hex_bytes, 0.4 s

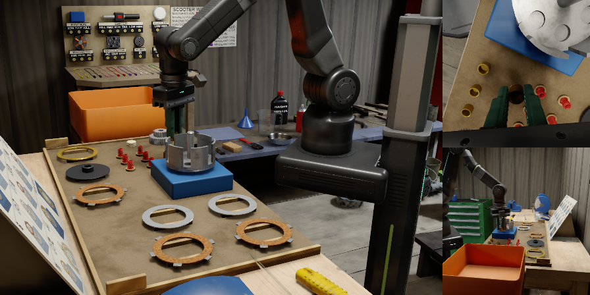R -113 372 1216, 0 100 0, -57 0 -82, 19. Base. Camera 1357, 1 32 95, 100 -2 0

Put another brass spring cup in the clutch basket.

A84A605ED800800800EA8800800800
